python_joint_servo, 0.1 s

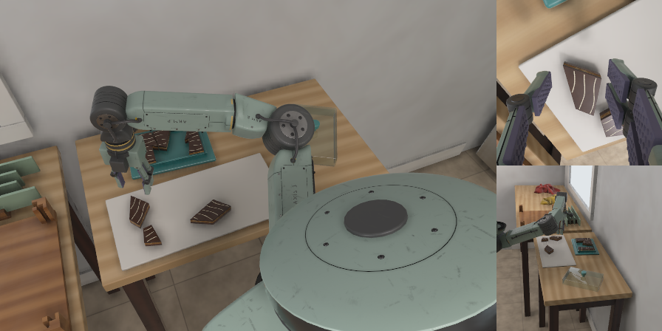R joints 42 114 -78 98 -65 97 101, 697 99 86, 1 0 -100, -65 -76 -1, 57. Torso joints 581. Base. Camera 62 224 888, 51 -37 -78, -58 -82 2
arm.servo_j([0.736, 1.988, -1.365, 1.719, -1.136, 1.692, 1.758])
arm.gripper.move(0.057)
torso.move(0.581)
base.move(0.000, 0.000, 0.000)

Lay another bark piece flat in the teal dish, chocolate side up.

arm.servo_j([0.731, 1.952, -1.339, 1.822, -1.145, 1.683, 1.970])
torso.move(0.582)
